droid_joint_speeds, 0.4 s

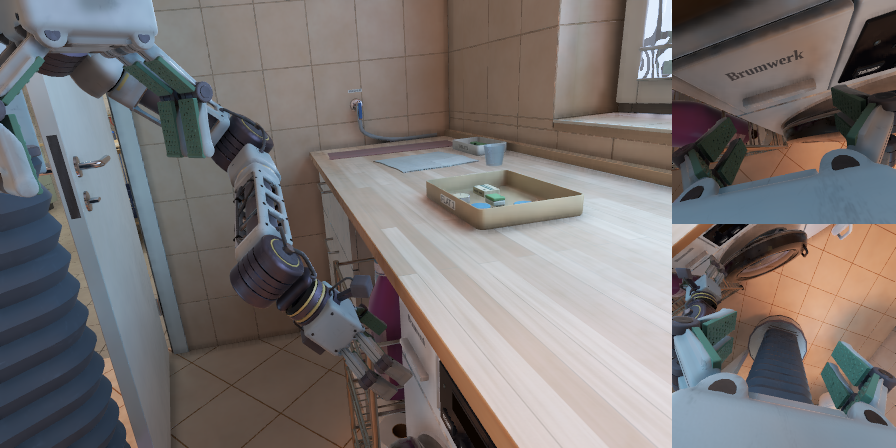R joints 88 11 -79 91 -92 101 -101, 501 86 1113, 0 0 -100, 0 -100 0, 112. L joints 15 53 -50 105 2 -78 99, 525 394 764, 46 48 -74, 72 -70 -1, 112. Torso joints 407. Camera 809 -57 1155, -59 75 -31, 80 59 -10

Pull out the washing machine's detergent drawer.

[0.00, 0.00, 0.00, 0.00, 0.00, 0.00, 0.00, 0.00, 0.04, -0.07, 0.01, -0.25, -0.02, 0.16, -0.03, 0.00, 0.000]
